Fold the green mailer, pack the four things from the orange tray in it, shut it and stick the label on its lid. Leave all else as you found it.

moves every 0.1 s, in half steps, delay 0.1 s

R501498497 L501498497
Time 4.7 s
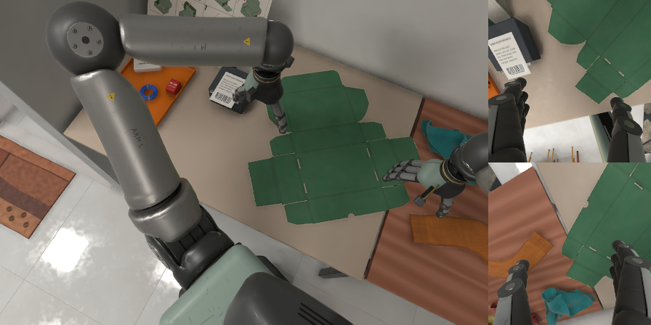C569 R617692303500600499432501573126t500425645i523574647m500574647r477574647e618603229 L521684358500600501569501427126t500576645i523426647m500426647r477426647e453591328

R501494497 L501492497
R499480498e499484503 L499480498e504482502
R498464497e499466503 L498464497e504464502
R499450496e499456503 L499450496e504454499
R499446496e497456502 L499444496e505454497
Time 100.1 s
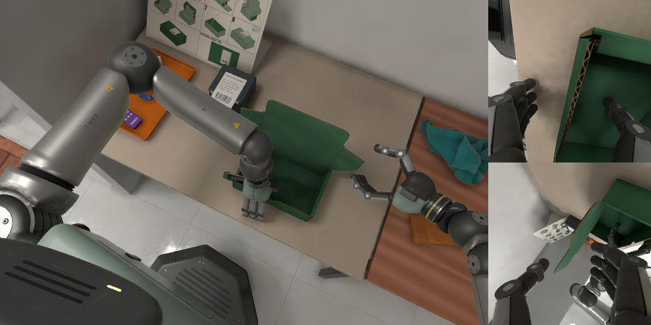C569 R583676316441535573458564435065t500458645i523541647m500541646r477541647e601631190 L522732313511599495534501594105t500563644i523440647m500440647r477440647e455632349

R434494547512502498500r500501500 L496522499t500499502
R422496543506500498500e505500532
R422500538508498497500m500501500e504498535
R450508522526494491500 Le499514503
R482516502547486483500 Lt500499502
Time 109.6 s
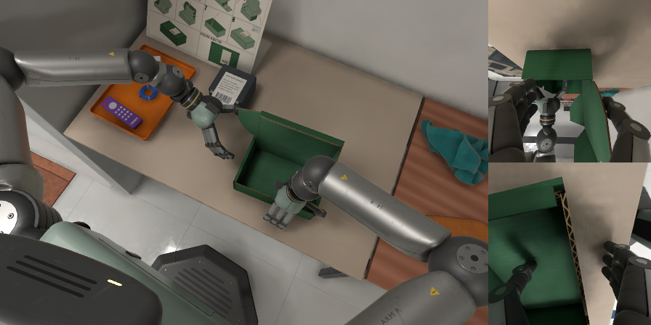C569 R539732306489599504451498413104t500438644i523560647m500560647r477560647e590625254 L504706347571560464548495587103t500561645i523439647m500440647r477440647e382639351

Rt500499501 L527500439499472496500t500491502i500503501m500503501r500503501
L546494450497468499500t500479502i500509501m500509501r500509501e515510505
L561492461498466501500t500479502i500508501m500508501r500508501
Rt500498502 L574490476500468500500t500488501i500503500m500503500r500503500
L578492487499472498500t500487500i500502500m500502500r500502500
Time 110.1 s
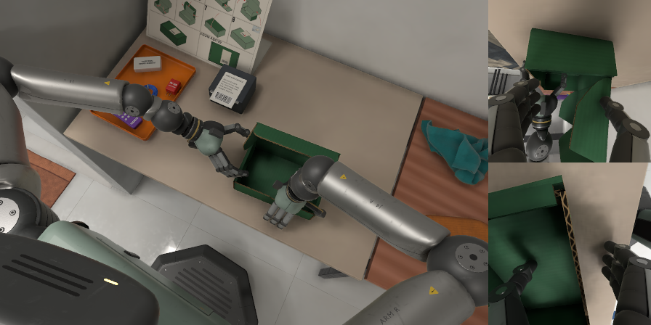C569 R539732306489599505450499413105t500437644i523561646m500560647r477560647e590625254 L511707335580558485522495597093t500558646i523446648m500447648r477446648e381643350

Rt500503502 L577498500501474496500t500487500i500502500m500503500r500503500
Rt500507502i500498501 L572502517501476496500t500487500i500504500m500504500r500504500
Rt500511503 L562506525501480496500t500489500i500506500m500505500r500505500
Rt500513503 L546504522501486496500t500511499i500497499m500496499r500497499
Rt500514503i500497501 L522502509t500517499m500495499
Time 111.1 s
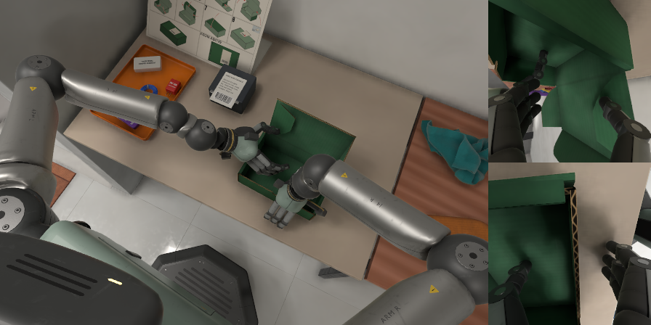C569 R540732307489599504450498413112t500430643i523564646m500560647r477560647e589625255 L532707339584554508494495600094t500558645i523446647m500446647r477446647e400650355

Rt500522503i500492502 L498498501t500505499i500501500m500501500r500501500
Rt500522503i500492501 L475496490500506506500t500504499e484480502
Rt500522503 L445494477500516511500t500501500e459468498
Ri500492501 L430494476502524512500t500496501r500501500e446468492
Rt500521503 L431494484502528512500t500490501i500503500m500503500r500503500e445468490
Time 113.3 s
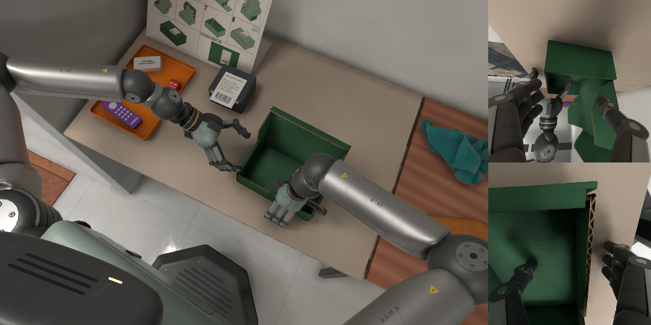C569 R540731306489599504451498413100t500442645i523559647m500560647r477560647e589625254 L505705338572566476536495593086t500552645i523449647m500449647r477449646e380638350

R496396489t500500501i500502500e503438478 L419484554513518542500t500497500m500501500r500501500e515442507
R499396485t500490498i500501499m500499500r500499500e501436474 L418486557512514540500t500491500i500503500m500503500r500503500e518446509
R517424477499500498500i500502499m500500499r500501500 L423492565510504535500t500499500e512462504
R534454469502500495500t500498498i500497499m500497500r500497500 L431498573506494528500t500498500r500503500e509476501
R543474466502502495500t500497499i500499500m500498500r500498500 L437500580504488522500t500490499i500507500m500507500r500507500e506484500
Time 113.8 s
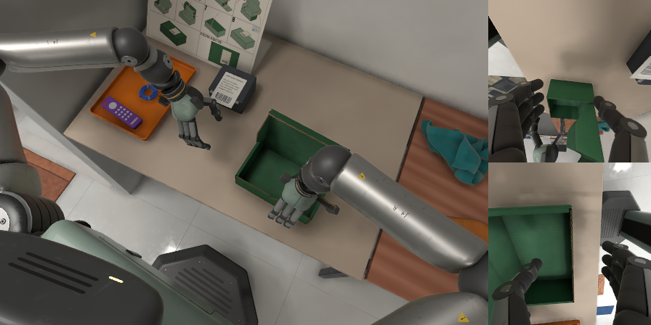C569 R541709301488599502450495413097t500445646i523558647m500559647r477560647e591611247 L483703355544587477546500589078t500547645i523451647m500452647r477452646e381627351

R546484467503502497500t500500499i500496500m500495500r500496500 L441502580505484520500t500501500i500502500m500502500r500502500e504486501
R543490472504502499500t500500499i500496500m500495500r500496499 L442504582504480518500t500499500i500502500m500502500r500503500e504488501
R539492480504500501500t500502500i500495500m500495500r500496500 L442502582503480516500t500504500m500499500r500499500
R537494485505500502500t500502500i500495500m500495500r500496500 L441502580503480516500
R536496489506500504500t500502500i500495500m500495500r500495500 L441504580504480518500t500501500
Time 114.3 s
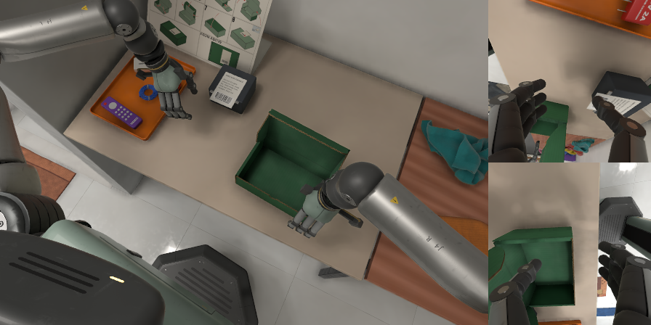C569 R553705295489599506450499414090t500446645i523552647m500553647r477555647e596610233 L467704378532594485530504595073t500546645i523455647m500455647r477456646e381623350

R533498492504500505500i500495500m500495500 L445504579506482517500
R534500494505500507500t500504500i500495500m500495500r500495500 L444502581506482517500r500501500
R533500497505500507500t500503500i500496500m500495500r500495500 L441504580503480516500i500501500m500501500e536480511
R533500497505502507500t500505500i500495500m500495500r500495500 L443504580503480516500t500499500e540476511
R533498497505500509500i500495500m500495500r500495500 L444502581505480515500t500497500i500502500m500502500r500502500e550482514
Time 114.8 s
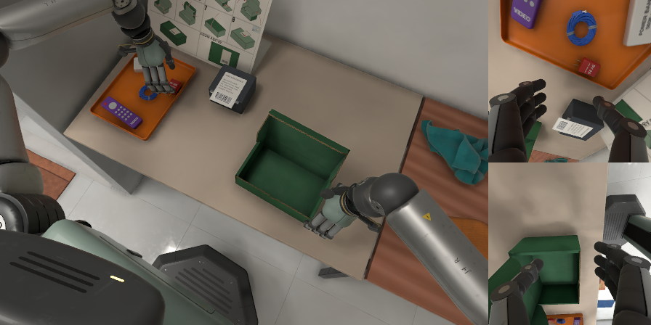C569 R562705294483598510449500414079t500449645i523546647m500546646r477548647e600613222 L450705400520598493512505599074t500546645i523455647m500455647r477456646e386621352

R533500497505500509500t500505500i500495500m500495500r500495500 L444504581503480516500t500499500i500501500r500501500
R533500497505500509500t500507500i500496500m500495500r500495500 L443504580503482516500t500498500i500501500r500502500
R531500497505500507500t500505500i500495500m500495500r500495500 L443506580504482518500t500494500i500503500m500503500r500504500
R530500496505500507500t500507500i500495500m500495500r500495500 L446510574503482516500t500499500i500501500m500501500r500501500
R532500495505500509500i500495500m500495500r500495500 L453518565503484514500
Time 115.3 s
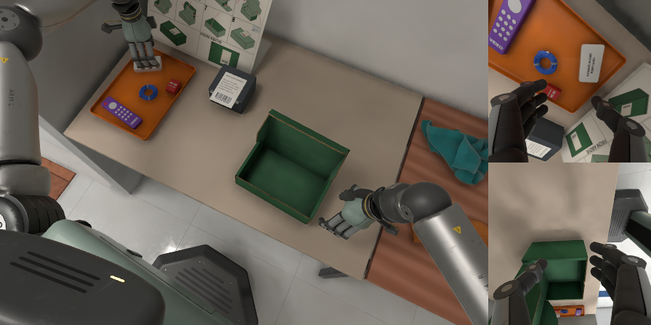C569 R570705294476596515449500414065t500456645i523539647m500539646r477541647e601616213 L434706423506600498493503600068t500543645i523457647m500457647r477458646e402619356

R531500497505500509500t500505500i500495500m500495500r500495500 L470538542503490509500e580540510
R531500497505500507500t500505500i500495500m500495500r500495500 L488552519504494505500r500499500e542542504
R530498496505500507500t500505500i500495500m500495500r500495500 L491536503
R528498496505500509500t500505500i500495500m500495500r500495500 L495512498
R530500496505500509500t500505500i500495500m500495500r500495500
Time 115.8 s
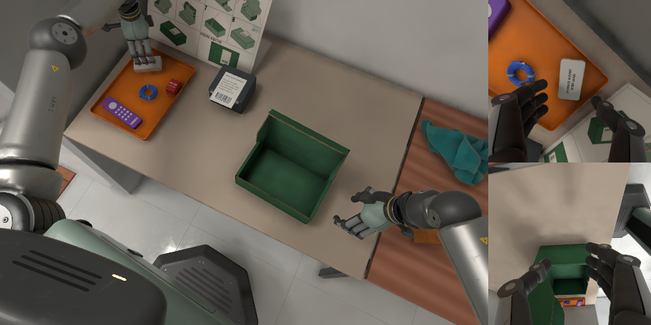C569 R579705294468593519449500414051t500463645i523532647m500532647r477534647e602619207 L428715432500600500486501599068t500544645i523457647m500458647r477458646e418628358

R530500496505500507500t500505500r500495500
R518500498t500505500
Ri500498500m500498500r500498500
Rt500510498i500495499m500495499r500495499
Rt500501500i500499500m500499500r500499500
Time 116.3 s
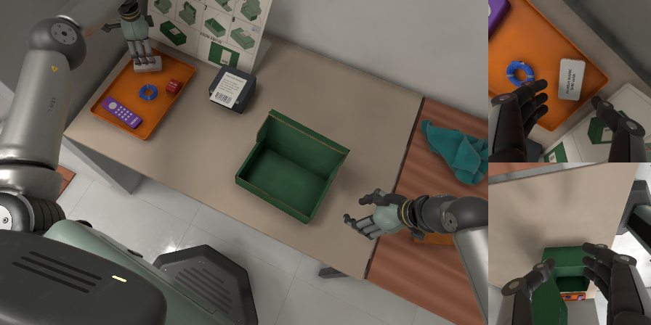C569 R584705293464591521449500414041t500469645i523527647m500527647r477528647e602620205 L429715432500600500486500599068t500544645i523457647m500458647r477458646e418628358

Rt500501500i500501500m500501500
hold
R499498498t500499500 L498498494
Ri500501500 L497498492
R499498498
hold
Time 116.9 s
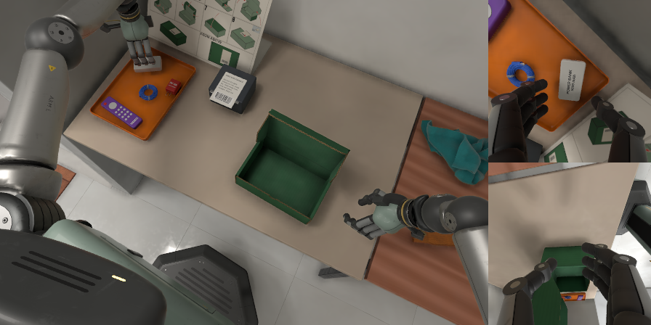C569 R584705293464591521449500414038t500471645i523527646m500527646r477527647e602620205 L428715431500600500486500599068t500544645i523457647m500458647r477458646e417628358

hold
R499498498 L495540493500504500500
L491578493500508500500
L491580493
L496554495
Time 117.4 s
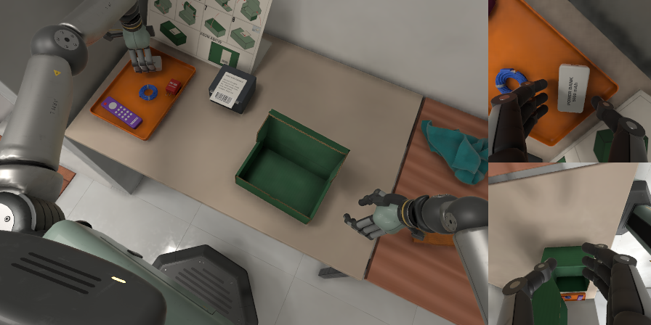C569 R584705293464591521449500414039t500471645i523527646m500527646r477527647e602620205 L427726431500600499490501599069t500544645i523457647m500458647r477458646e417632358

L498528494
hold
Lt500501500
L499502496t500498500i500502500m500502500r500502500
Lt500495500i500505500m500505500r500505500
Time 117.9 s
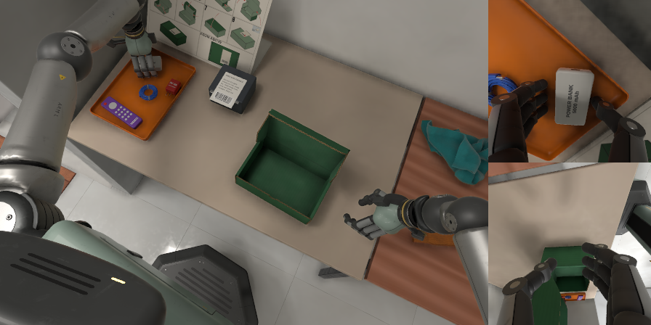C569 R584705293464591521449500414039t500471645i523527646m500527646r477527647e602620205 L427731431500600500490500599069t500544645i523458646m500458647r477458646e417637358

Lt500491500i500509500m500509500r500509500
Lt500489500i500511500m500511500r500511500
Lt500493499i500503500m500503500r500503500
Lt500482497i500508499m500508499r500508499
Lt500471492i500514497m500514497r500514497
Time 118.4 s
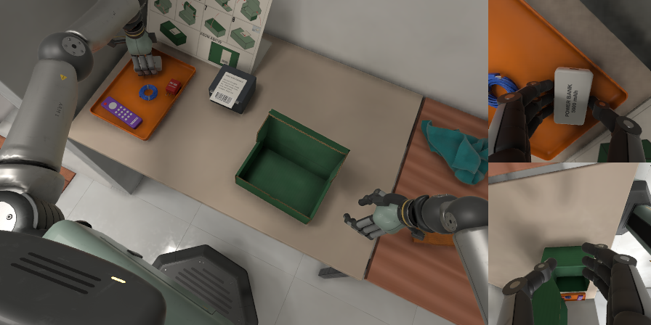C569 R584705293464591521449500414039t500471645i523527646m500527646r477527647e602620205 L427731431500600500490500599052t500536645i523466646m500467647r477467647e418637358

Lt500472491i500516497m500515497r500515497
L498496494t500475492i500515497m500516497r500516497
L498464494t500479494i500513498m500514497r500514497
L497424497t500482495i500511498m500512498r500512498
L499402496t500487498i500508499m500509499r500509499
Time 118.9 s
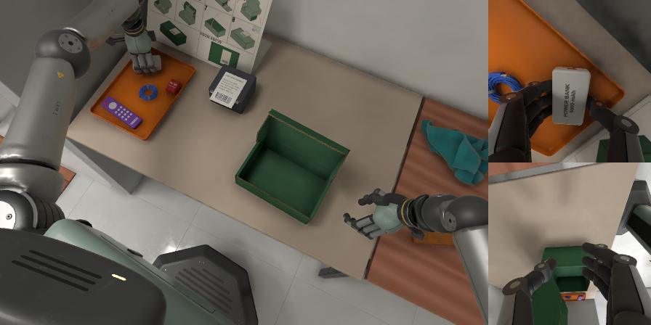C569 R584705294464591521449500414039t500471645i523527646m500527646r477527647e602620205 L427726431500600500490500599045t500531644i523468646m500469646r477469646e417635358

L499404492t500490498i500506499m500507499r500508499
L507422483500502500500
L516444469500504500500r500507499
L532472440500508500500
L548486415500514500500
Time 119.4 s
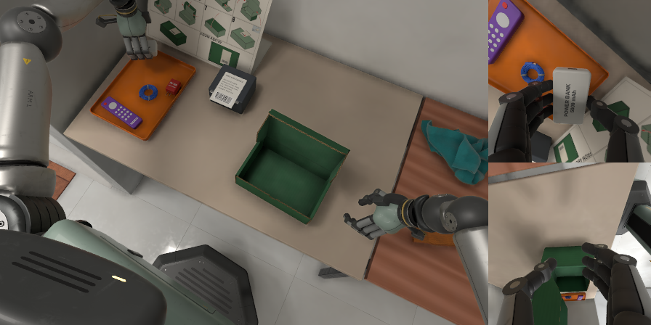C569 R584705293464591521449500414039t500471645i523527646m500527646r477527647e602620205 L430707427500600500492500600046t500533645i523469646m500469647r477469647e410621357

L555492404500516500500
L558496405500516500500
L559500403500516500500e478490493
L557500403498514501500
L555498404498514501500e501486497
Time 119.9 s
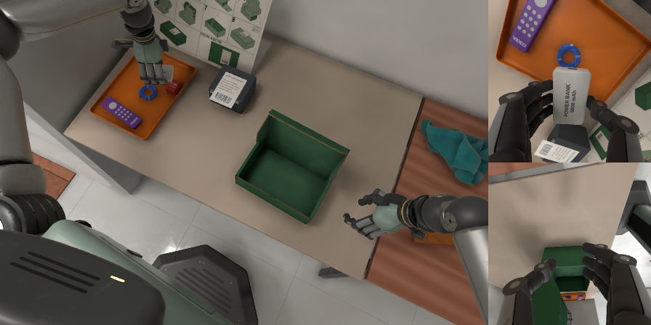C569 R584705293464591521449500414039t500471645i523527646m500527646r477527647e602620205 L446707401500600501506499600046t500533645i523469646m500469647r477469647e394616354

R499498498 L556498406499514498500e510480499
L558498405499516498500e515484501
L557498403497516499500e523494505
L556498406498514501500e530494506
L556500406500514500500e539494507
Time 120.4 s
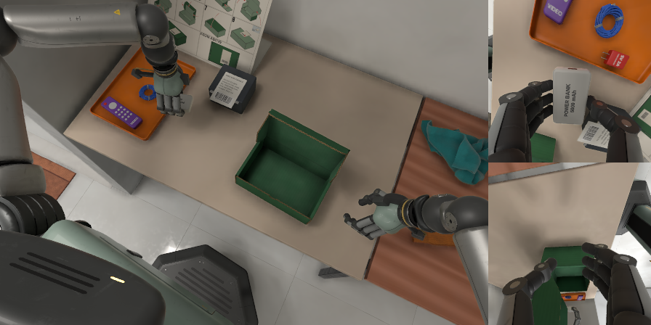C569 R584705293464591521449500414039t500471645i523527646m500527646r477527647e602620205 L462707376500600500520500598046t500533645i523469646m500469647r477469647e395612353

L558498405500516500500e543494508
L555498404498516501500e556494508
L558498407497514499500e565480503
L563500410497514499500e578470498
Re499494504 L569498418500514500500e588478496
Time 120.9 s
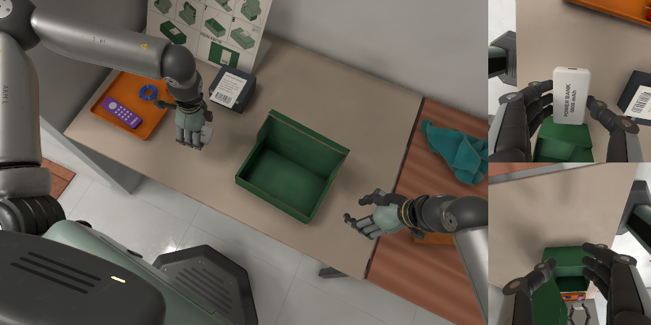C569 R584705293464591521449500414039t500471645i523527646m500527646r477527647e602620205 L478707351500600500533500594046t500533645i523469646m500469647r477469647e408609355

L578498426500514500500e596490496
L585500434497512499500e598496490
L589498439497510499500e599502486
L589498439500510500500e603504478
L588498443500512500500e598502471
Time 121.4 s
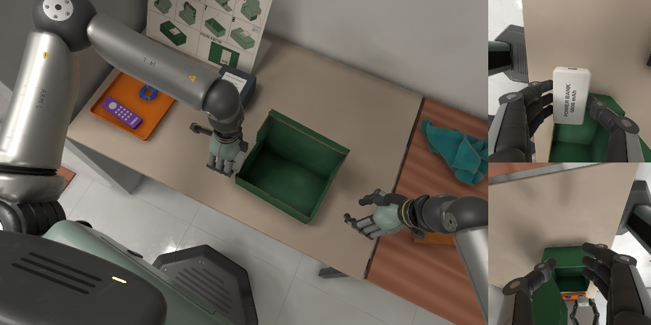C569 R584705293464591521449500414039t500471645i523527646m500527646r477527647e602619205 L501707332500600500544500590046t500533645i523469646m500469647r477469647e434606352

L583500460499510498500
L579502483499508498500
L580506516
L579510538499502498500
L549506529
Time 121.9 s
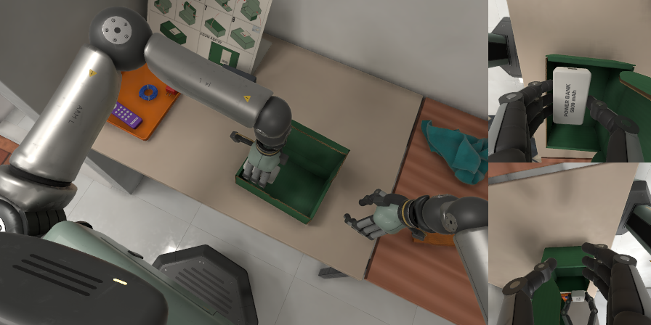C569 R584705293464591521449500414039t500471645i523527646m500527646r477527647e602619205 L525708328499600500550501586046t500533645i523469646m500469647r477469647e457608344

L517500511
hold
hold
hold
hold
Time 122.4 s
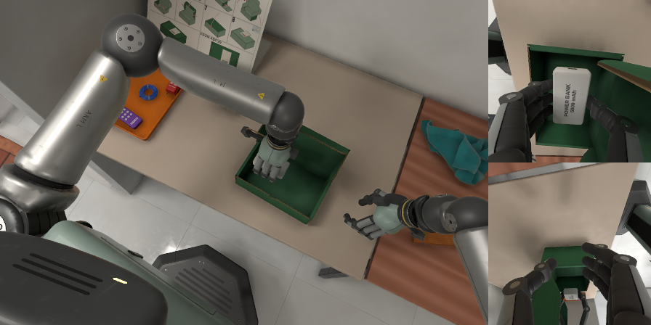C569 R584705293464591521449500414039t500471645i523527646m500527646r477527647e602619205 L529709331500600500551500586046t500533645i523469646m500469647r477469647e462609342

L497498503
L495498504
hold
hold
L497498499
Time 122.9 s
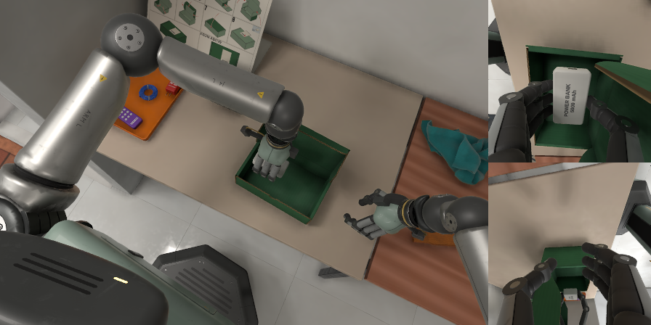C569 R584705293464591521449500414039t500471645i523527646m500527646r477527647e602619205 L529709332500600500551500586046t500533645i523469646m500469647r477469647e461609342

hold
L497514499
L495548498500502500500
L494576496500504500500
L494582494
L494570496502502499500e515540499
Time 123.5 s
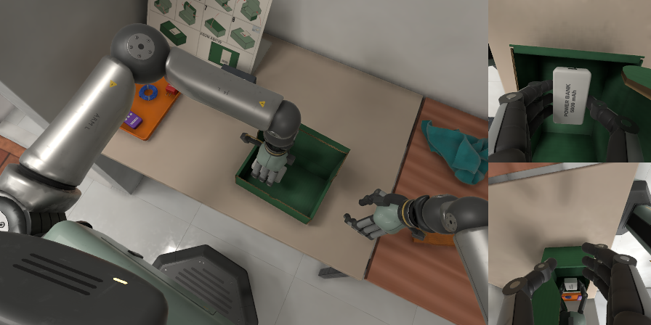C569 R584705293464591521449500414039t500471645i523527646m500527646r477527647e602619205 L529721331500600499552501585046t500533645i523469646m500469647r477469647e463615343

L495554498e512530498
L497534497e511522496
L497514499
hold
hold
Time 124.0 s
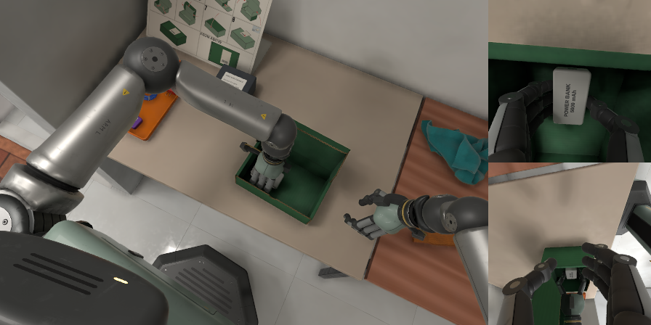C569 R584705293464591521449500414039t500471645i523527646m500527646r477527647e602619205 L529732331500600500553500585046t500533645i523469646m500469647r477469647e466622343

hold
Lt500493499i500503500m500504499r500504499
Lt500499500i500501500m500501500r500501500
Lt500501500i500499500m500499500r500499500
L497500499
Lt500501500i500499500m500499500r500499500
Li500499500m500499500r500499500
Lt500504500i500496500m500495500r500495500
Lt500506500i500495500m500493500r500493500
Lt500507500i500496500m500495500r500493500
Lt500506500m500497500r500494500
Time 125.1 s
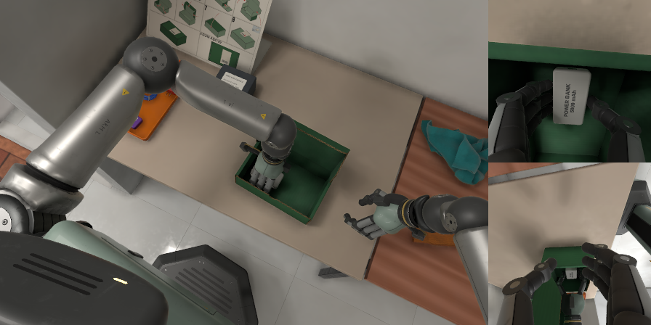C569 R584705293464591521449500414039t500471645i523527646m500527646r477527647e602619205 L528732331500600500553500585055t500536645i523464647m500464647r477464647e465622343

Lt500505500m500498500
hold
L497482499m500499500r500498500
L497438499t500495500i500502500m500502500r500502500
L495404498t500489499i500504500m500505500r500506500
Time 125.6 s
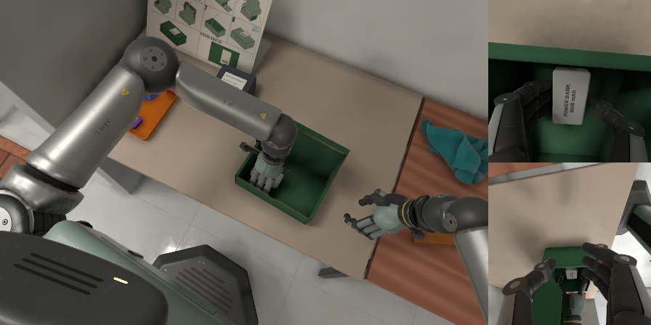C569 R584705293464591521449500414039t500471645i523527646m500527646r477527647e602619205 L528730331500600500553500585064t500543645i523463646m500461647r477459647e465622343

L489404493t500499500i500499500m500501500r500501500
L476422481t500501500i500498500r500501500
L451448464e469462507
L431468461
L424482483
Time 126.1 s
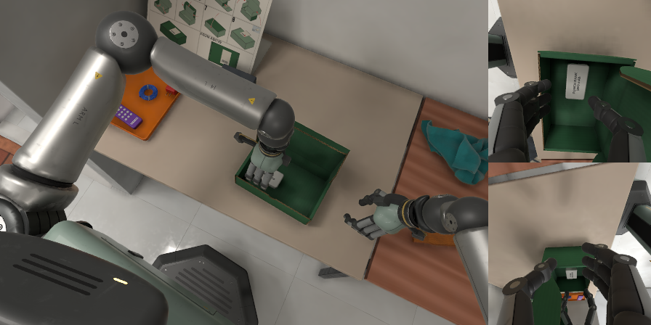C569 R584705293464591521449500414039t500471645i523527646m500527646r477527647e602619205 L523709326500600500553500585058t500539645i523463646m500463647r477462647e458608344

L419490512r500501500
L413496537
L405500551
L404500558e400496523
L408498563498492501500e400498517
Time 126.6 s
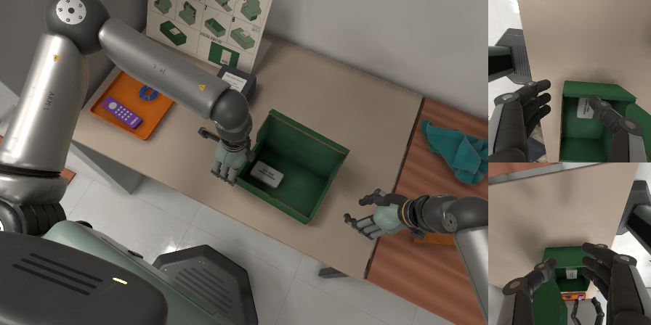C569 R584705293464591521449500414039t500471645i523527646m500527646r477527647e602619205 L501707330500600500552500585059t500539645i523462646m500463647r477462647e436606352

L417498570496476499500e400506512
L426498579493462498500
L443498584493454498500
L452498585493448498500t500499500i500501500
L457498581491446499500
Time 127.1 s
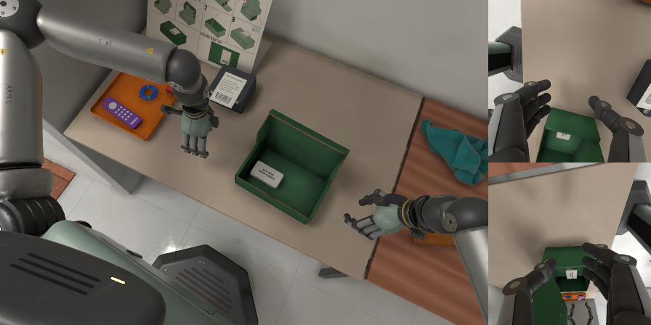C569 R584705293464591521449500414039t500471645i523527646m500527646r477527647e602619205 L480707350502600495529504596059t500539645i523462646m500463647r477462647e410608355

L457498581491446499500
L455498582491446499500
L454498580491446499500e471508496
L454498580493446498500
L459496581493448498500
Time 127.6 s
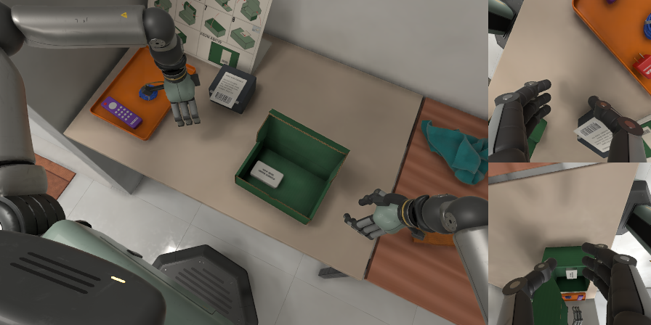C569 R584705293464591521449500414039t500471645i523527646m500527646r477527647e602619205 L468707373508599489478513597059t500539645i523463646m500463647r477462647e397613354

L457498581491448499500
L456500579491446499500
L456500579493446498500
L458498579493448498500
L457502577492448496500
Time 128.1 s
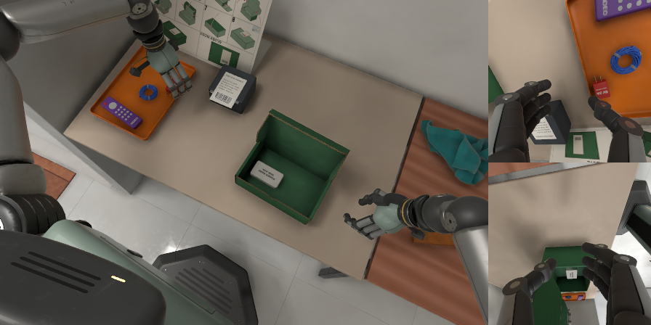C569 R584705293464591521449500414039t500471645i523527646m500527646r477527647e602619205 L456707395516598487435521573058t500539645i523463646m500463647r477462647e393617354

L464514566493454498500
L476540540496470499500
L490550519500486500500
L496530506
hold
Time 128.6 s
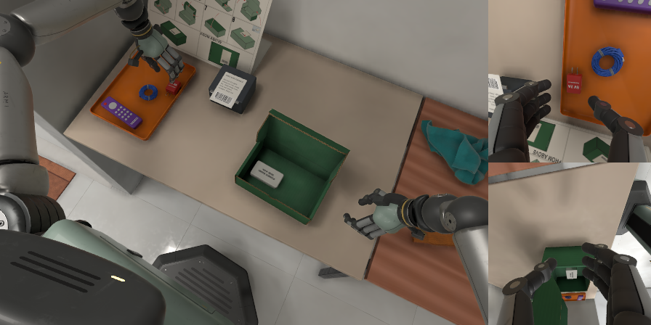C569 R584705293464591521449500414039t500471645i523527646m500527646r477527647e602619205 L448714410522597488415525546058t500539645i523463646m500463647r477462647e396623355

hold
L501498496500500500500
L501504497501500504500t500497500i500503500m500503500r500503500
L501514497506498511500t500496500i500502500m500502500r500502500
L502520495510498516500t500499500i500501500m500501500r500501500e520494503
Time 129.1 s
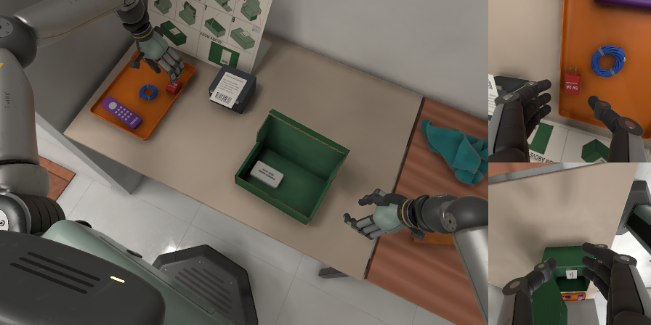C569 R584705293464591521449500414039t500471645i523527646m500527646r477527647e602619205 L448715410521597489414524546058t500538645i523463646m500463647r477463647e397624356

L504522494511498519500t500497500i500503500m500503500r500503500e527496505
L504524494511498519500t500495500i500505500m500505500r500505500
L502530495509498520500r500505500
L501532497508498516500t500498500i500501500m500501500r500501500
L501532497505498509500t500492498i500504499m500504499r500505499
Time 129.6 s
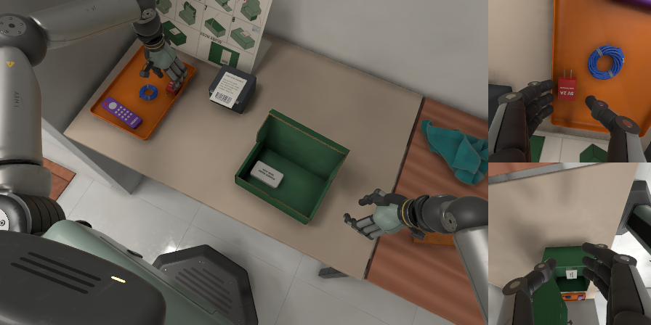C569 R584705293464591521449500414039t500471645i523527646m500527646r477527647e602619205 L449722410504600498411505545048t500533645i523468647m500468647r477468647e402624357

L497528497t500499500i500501500m500501500r500501500
L490514501t500498500i500501500m500502500r500502500
L482504504t500495500i500503500m500503500r500503500
L483498506t500501500i500500501m500500501r500501500
L487498505i500501500m500501500
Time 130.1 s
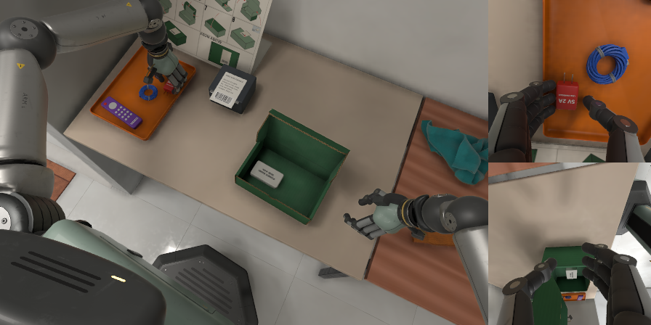C569 R584705293464591521449500414039t500471645i523527646m500527646r477527647e602619205 L447728410500600500410500544041t500529644i523470646m500470646r477471647e404627357

L492498503t500503501
hold
hold
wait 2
L499498496
L499496496
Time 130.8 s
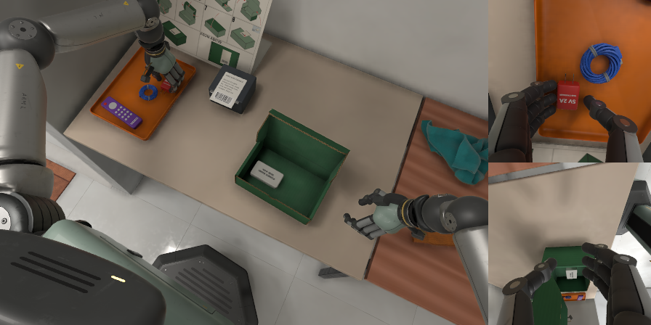C569 R584705293464591521449500414039t500471645i523527646m500527646r477527647e602619205 L445728411500600500410500544042t500531645i523471646m500471646r477471647e403627357

L499496496
hold
hold
L499510498
L501520497t500498500i500501500m500501500r500502500
L501516497t500494500i500505500m500505500r500505500
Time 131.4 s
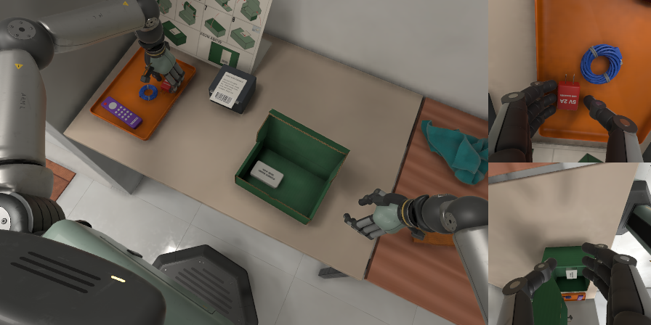C569 R584705293464591521449500414039t500471645i523527646m500527646r477527647e602619205 L445729411500600500410500544042t500531645i523471646m500471646r477471647e403627357

hold
Lt500494500i500505500m500505500r500505500
Lt500499499i500500501m500500501r500501500
Lt500489497i500505499m500505499r500505499
Lt500479492i500510497m500510497r500510497
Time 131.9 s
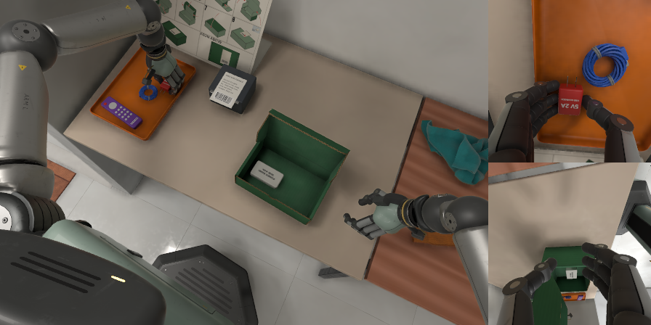C569 R584705293464591521449500414039t500471645i523527646m500527646r477527647e602619205 L446731411500600500410500544033t500526645i523476647m500475647r477476647e404628357

Lt500475490i500513496m500513496r500513496
L499492498t500478491
L499460498t500479492r500513496
L499424498
L499408496500502500500t500480493e498450494
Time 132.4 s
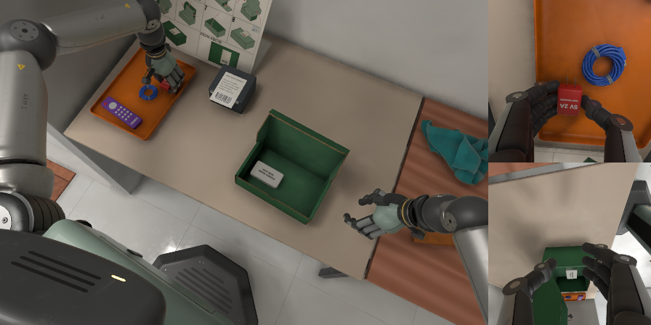C569 R584705293464591521449500414039t500471645i523527646m500527646r477527647e602619205 L446728411500600500410500544030t500523644i523476646m500476646r477476646e403627357

L501414491500504500500t500481493i500512497r500512497
L513434472501514502500m500512497
L524458449500526500500i500511497m500511497
L538478427500540500500
L544490410500548500500
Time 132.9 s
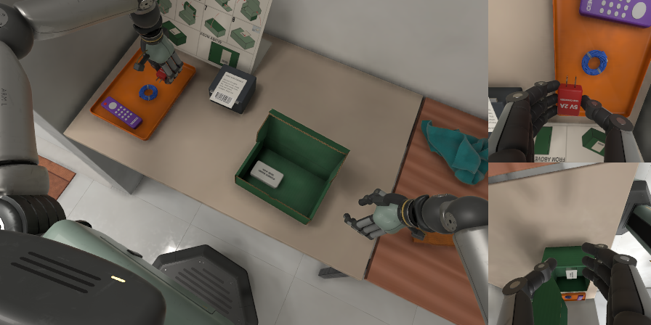C569 R584705293464591521449500414039t500471645i523527646m500527646r477527647e602619205 L449709405500600500416500554030t500524644i523477647m500476647r477476646e399616355

L550496402500552500500t500482494r500511497
L549496400500554500500
L550496402498554501500e520484502
L550496402498554501500t500482494i500510497m500510497e529482503
L550496402500552500500t500483494e533486503
